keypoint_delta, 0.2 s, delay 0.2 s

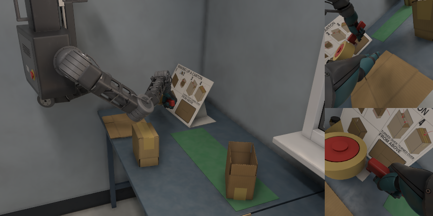R 23 747 1615, -28 94 -17, 78 33 53, 0, tips 37 76 97, 20 40 77, 5 35 67, -9 30 64. L -229 763 1599, -12 99 -1, -99 -12 -11, 30, tips 55 -104 75, 26 -144 97, 4 -153 102, -18 -145 98. Base. Camera 1652, 0 41 91, 100 -1 0

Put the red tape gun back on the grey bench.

R510566502499501503498501504t497515483i499497492m500502496r500500496 L500500500505500501496499500t500500500i500500500r500500500 B500500500
